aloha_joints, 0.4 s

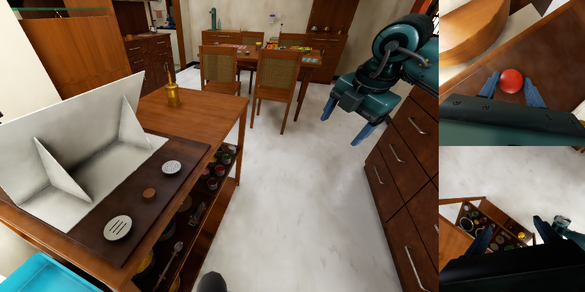R joints 87 57 -62 99 -100 106 104, 501 -324 197, 24 -5 -97, -90 -39 -20, 88. L joints 78 58 -79 45 -98 57 4, 608 609 41, 46 16 -87, 31 -95 -1, 51. Torso joints 299. Base. Camera 116 -3 440, 79 -3 -61, -3 -100 0
[1.370, 1.021, -1.379, 0.780, -1.708, 1.000, 0.077, 0.46, 1.512, 0.995, -1.089, 1.720, -1.741, 1.847, 1.824, 0.80, 0.299, 0.000, 0.000, 0.000]

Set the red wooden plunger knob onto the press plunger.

[1.370, 1.019, -1.377, 0.774, -1.705, 1.000, 0.072, 0.33, 1.512, 0.995, -1.089, 1.720, -1.741, 1.847, 1.824, 0.80, 0.299, 0.000, 0.000, 0.000]
